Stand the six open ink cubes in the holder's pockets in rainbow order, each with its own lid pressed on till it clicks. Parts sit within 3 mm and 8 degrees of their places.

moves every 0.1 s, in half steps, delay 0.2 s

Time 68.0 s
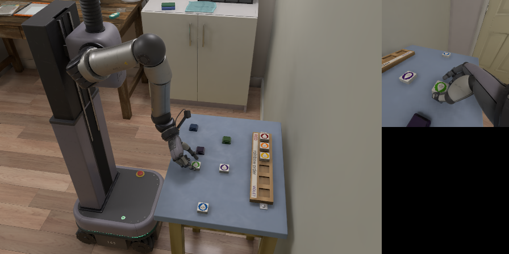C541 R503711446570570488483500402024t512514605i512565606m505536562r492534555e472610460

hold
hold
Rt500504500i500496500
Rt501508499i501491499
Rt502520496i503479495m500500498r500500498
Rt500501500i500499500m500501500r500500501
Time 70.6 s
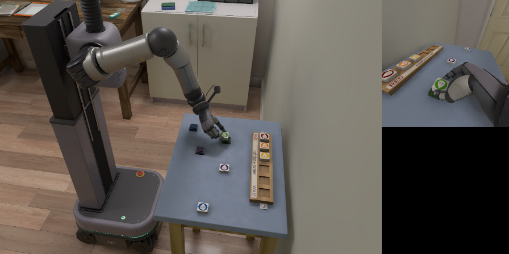C541 R530707479570570488483500402016t513519604i513560605m506537559r492534553e479614481

Rt500503499i500497499r500500498
R504500501t500502500i500499500m500501499r500501498
R514504503501500501500t500501500i500499500m500500501r500501500
R518510504i500499500m500500502r500500501
R514512503t501500500i500499500m500500503r500499502
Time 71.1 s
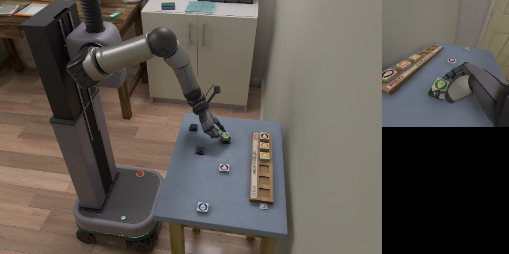C541 R531707479570570488483501402018t512518605i513561605m506537556r492535550e479614481

R506512503m500500503r500499502
R501510501m500500503r500500502
R499508501i501500500r500500502
R499508501t499500500
Rm500500501
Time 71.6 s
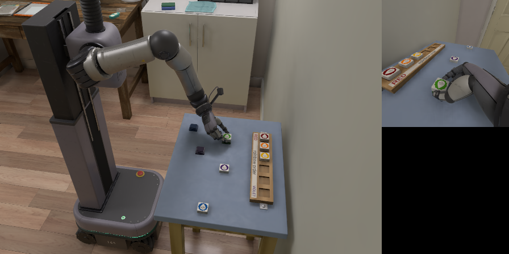C541 R533709479570571488483501402019t513517605i512561605m506537559r492534553e480617481

Rt500501500i500498500r500500501
Rt500503499i499496499
Rt500504499m500500499r500500499
hold
Ri501497500
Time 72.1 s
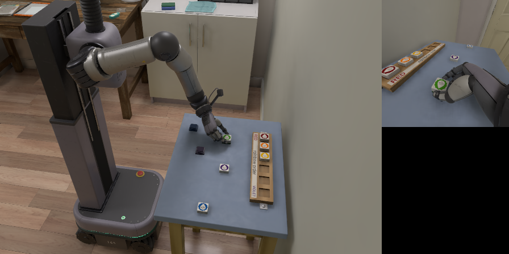C541 R533710479570571488483501402018t513518604i513561605m506537561r492534554e480617481

Rt500504500i501496500
Rt500501500i500499500
Rt500499500i499501500r500500501
Rt500498500i499502500
Rt500496500i500503500
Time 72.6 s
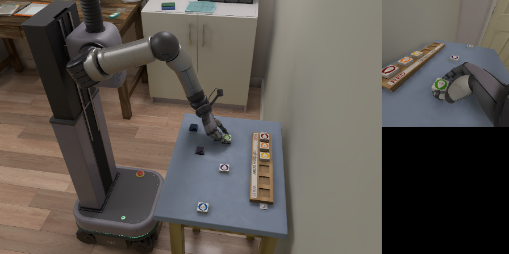C541 R533710479570571488483501402018t513518605i513561605m506537560r492534553e480617481

hold
Ri500502500m500500501
Ri500502500m500500502r500500501
hold
Rm500500502r500500501
Rr500500501
R500492500
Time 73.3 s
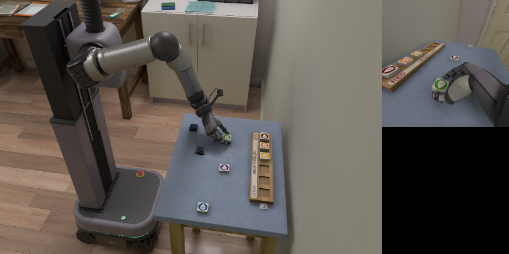C541 R533710479570571488483501402025t512514604i512565605m506537562r492534555e480617481

R500484503
R500476511503500497500
R500474523509500494500
R501482533513500490500
R503490537514500489500
R503506528510500490500
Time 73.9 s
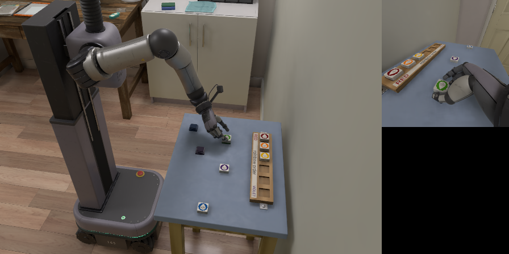C541 R533707482572569491483505402025t512514604i512565605m506537562r492534555e479614481

R501518516
R501530504
R499540501
R500542503
Ri498503500
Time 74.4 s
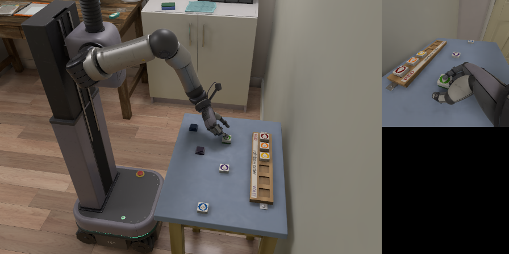C541 R533708485576565492483509402023t512514604i516563605m506537562r492534555e480617483

R504520504506500506500i496504501
R506500503i494504501
R504486501i493505501
R503480500
R499484487499500501500i495503500
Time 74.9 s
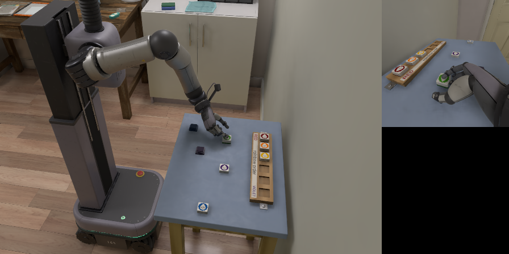C541 R534708486575566493483509402025t512514605i515565606m506537562r492534555e480616483

R495490475491500503500i496502500
R492504466486500503500i500499500
R493518467483500503500i501498500
R494524477i502497499
R497522489493500501500
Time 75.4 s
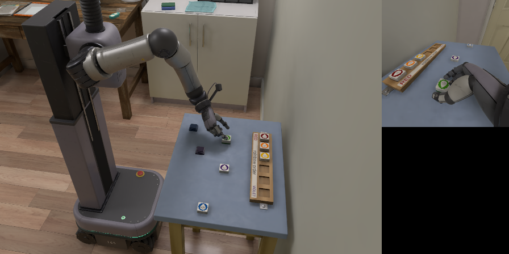C541 R533707481573567489483503402026t512513604i511567606m506537562r492534555e480616482

R499516499
R499508501
hold
hold
Rt500503500i500497500
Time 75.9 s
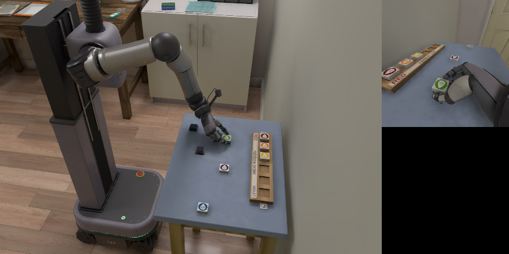C541 R533711479573567487483500402025t512513604i513565605m506537562r492534555e481618483

Rt500504500i500496500
Rt501515498i501486498m500500498r500500498
Rt500502500i500498500m499500500r500499500
Rt501513497i501488497m500500499r500500499
Rt501518495i502483495m500500497r500500498
Rt501515496i502486496m500500497
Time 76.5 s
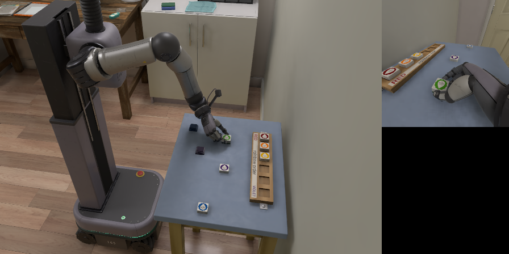C541 R533711479573567487483500402017t513519604i513560605m505537561r492534554e481619483

Rt501512498i502488498m500500497r500500498
R499496501t501509499i502490499m500500497r500500498
R500484500t501507499i501493499r500500498
R501470499t500505499i500495499m500500497r500500498
R510452485501500501500t501503499i500496499r500501498
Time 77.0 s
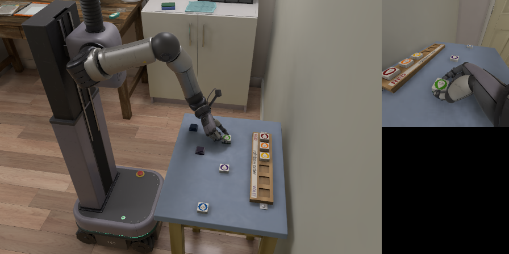C541 R533710479573567487482500402017t513519605i513560605m505537556r492534551e481618482

R523440466504500501500i500497499m500501500
R543444438506500503500t500502500i500498500m500500502r500501500
R561458414507500504500t500502500i500499500m500500503r500500502
R574476396506500506500t500504500i500497500
R578488389504502504500t500503500
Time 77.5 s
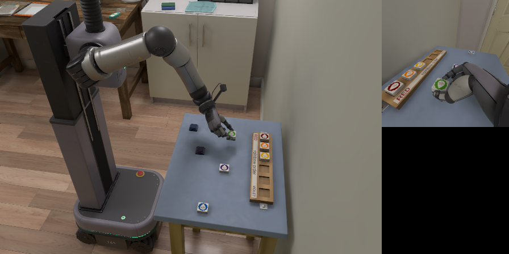C541 R541700468572569489482503402018t513518605i513561605m505537557r492535551e477611475

R580496387504502504500
R577500390506500503500t500502500i500498500m500500501r500500501
R570508400506500503500
R559518414506500503500t500502500m500500502r500499502
R543526441
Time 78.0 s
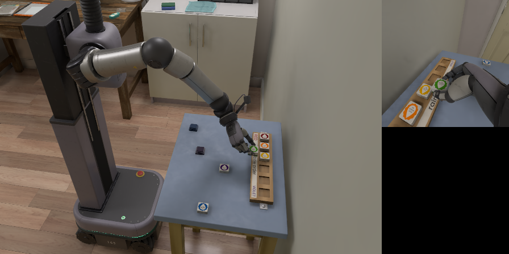C541 R556700447569571491482506402018t513518605i513561606m505537559r492535552e476617464

R524530465504500501500t500501499
R510522487m500500501
Ri500499500r500500501
R500502503m500500501
hold
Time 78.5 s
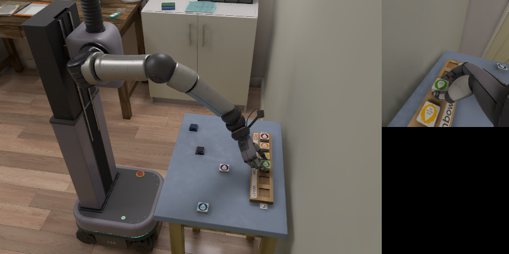C541 R562705439568573493482509402019t513517604i513561606m505537560r492534554e478625462

Rt500501500
hold
hold
R499500504496502501500
R497502506491504503500
R497504506
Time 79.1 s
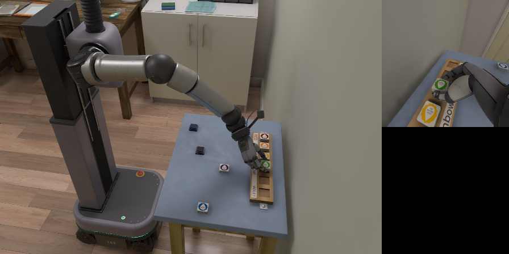C541 R562705439568573492481508402019t513517604i513561606m505536561r492534554e478625462

R499504504
R500504500
R501502499
R501502499
R500502500496500499500
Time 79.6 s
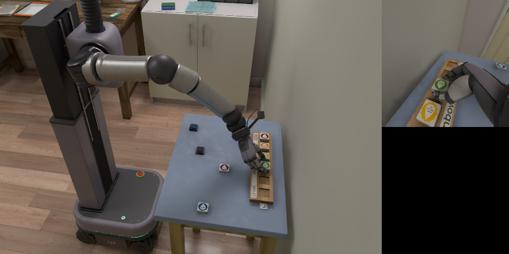C541 R562706439567573490480505402019t513517604i513561606m505536561r492534554e479627463

R497504503492500494500
R496504507486500491500
R496506507485500490500
R496504507487500493500
hold
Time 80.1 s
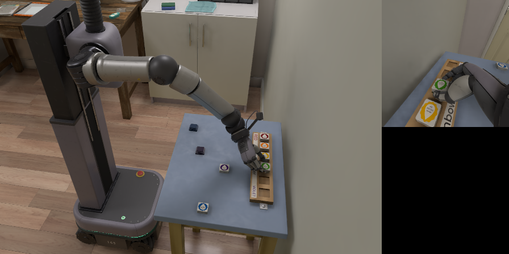C541 R562708439570570485480499402019t513517604i513561606m505536561r492534554e480629466

R497500503497500497500
hold
hold
hold
hold
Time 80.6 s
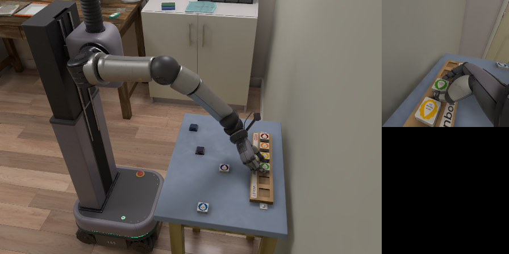C541 R562708440572568483480497402020t513517604i513562606m505537561r492534554e481630467

Rt500501500i500499500
Rt500499500i500501500
Rt500498500i500502500
Rt500496500i500504500
Ri500504500
Rt500498500m500500501r500500501
Ri500501500
R497496503
R496484501
R492470497
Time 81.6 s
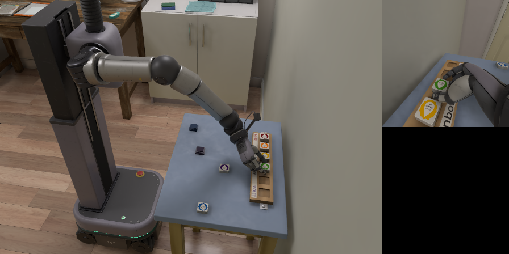C541 R561708440572568483480497402025t513514604i513566606m505537562r492534555e480629467

R472460483
R448460464i500499500
R417470444
R399480429501498499500
R386490421
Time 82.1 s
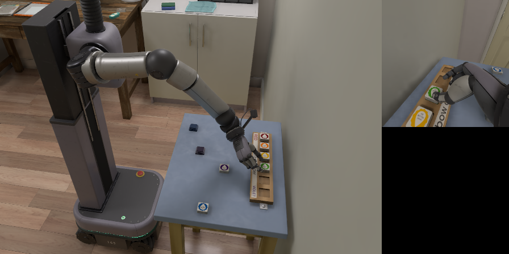C541 R552701433572568483480497402024t513514604i513565606m505537562r492534555e477620462

R383494419m500500501
R380498419
R380498419503500500500
R382502420
R385504423
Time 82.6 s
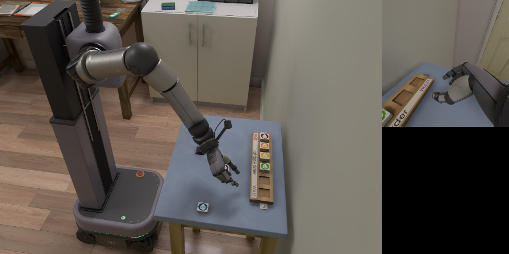C541 R528701415572567485481499402024t513514604i513565606m505537563r492534555e464610447

R396516431
R411528441500498500500
R439536459
R466538477
R486528491500500500500
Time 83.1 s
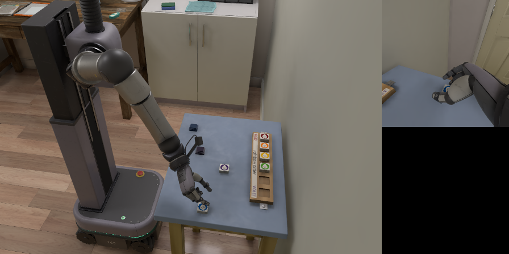C541 R509705403572568486482499402024t513514604i513565606m505537563r492534555e450610435

hold
hold
hold
R499504501
R499510501
R499516501
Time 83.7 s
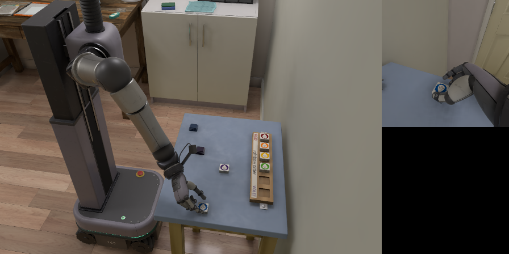C541 R507709401572568486482499402024t513514604i513565606m505537563r492534555e450613433

R500518503
R500516503
R500512503
hold
hold
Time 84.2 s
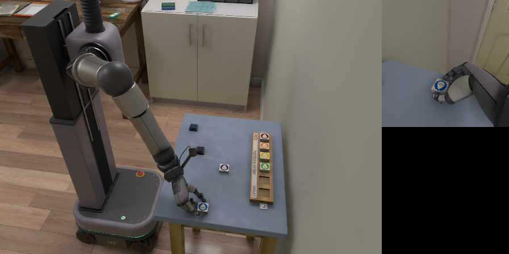C541 R507712401572568486482500402024t513514604i513565606m505537563r492534555e452616432

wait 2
Rt500504500i500496499
Rt500510499i501489498m500500499r500500499
Rt501519496i502480495m500500497r500500497
R500498500t501518496i502482496
Rt500509499i501492499m500500497
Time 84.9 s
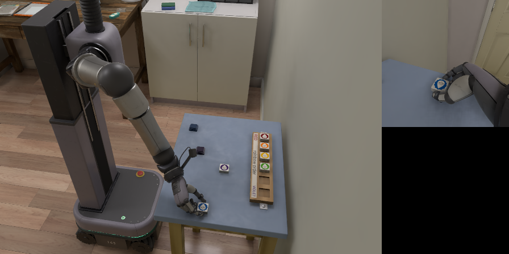C541 R507713402572568486482500402018t514518604i513560605m505537562r492534555e452616432

Rt499505499i500495499m500500497r500500498
R500496503t499504499i500497499r500500498
R500484503t499502500i500498500m500500497r500500498
R499470507r500501498
R498452524t500502500m500500499r500501499
R495442549t501505499i501495499r500501500
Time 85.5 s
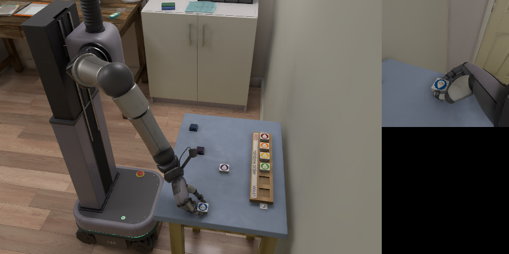C541 R507712402572568486482500402018t513518604i513560605m505537557r492534550e451615433

R492448583m500500501r500500501
R489462612t500504499i500496499
R488482630t500503500i500497500m500500502r500500502
R488492639t500502500i500498500m500500502e546492544
R486498640m500500502r500500502e553500548
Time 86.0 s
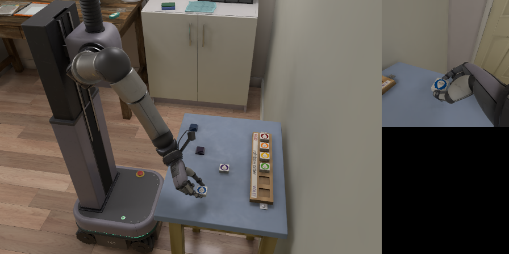C541 R506702416572568486482500402018t513518604i513560605m505537557r492535551e452606439

R486498640m500500502
R486500640m500500502r500499502
R486498640t500502500i500498500
R488500641
R488498641m500500501
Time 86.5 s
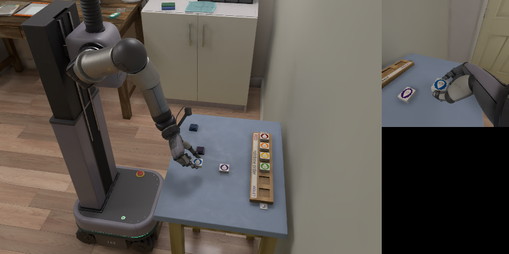C541 R504702445572568486481499402018t513517605i513560605m505536560r492534553e464607450

R486500640500502500500
R486500640
R488500639
R488502636
R489510623r500500501
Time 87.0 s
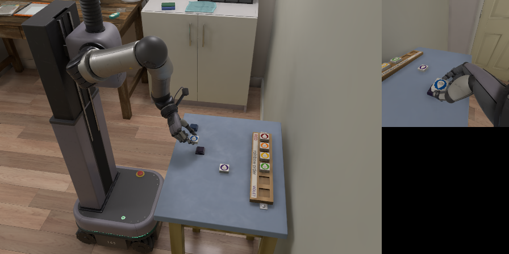C541 R501702477572568485480499402018t513517605i513561606m505536561r492534554e476614467

R489518606
R494526574
R495528544
R497522520
hold
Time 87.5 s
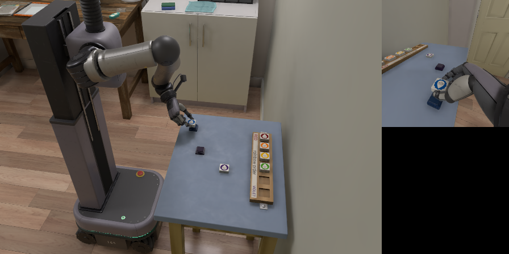C541 R499705497572568485480499402018t513517605i513561606m505536561r492534555e482622482

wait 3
R500498500
hold
R501498499
hold
hold
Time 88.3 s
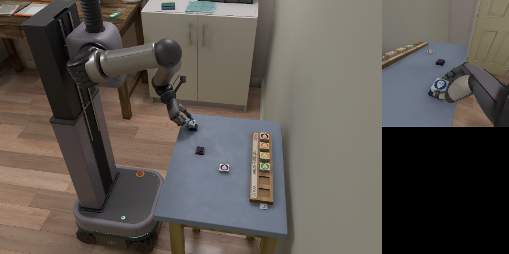C541 R499707498572568485481499402018t513517605i513561606m505536561r492534555e482624483

hold
R507502501500502497500
R516506502
R517510503500502497500
R511512503
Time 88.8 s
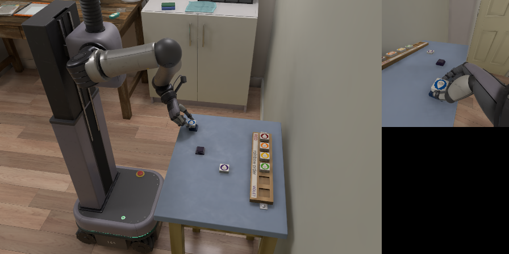C541 R501708498573567485480500402018t513517605i513561606m505536561r492534555e482624483

R504512501
R500510500
R499508501
R499506501
hold
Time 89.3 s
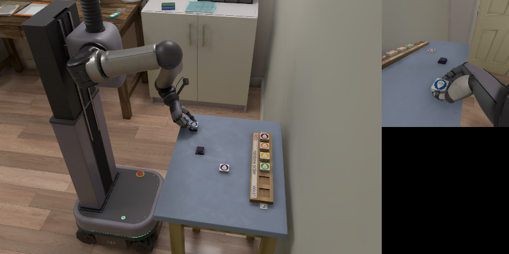C541 R502710498573566485479500402018t513517605i513561606m505536561r492534555e483626484

hold
hold
R493494501
R489488500
R484482501499500499500e497484506
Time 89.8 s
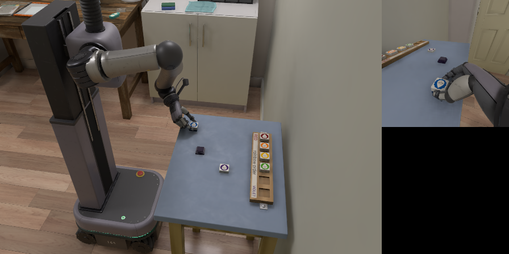C541 R501710498573566485480500402018t513517605i513561606m505536561r492534555e483626484

R484482498e496480513
R489486500
hold
hold
hold
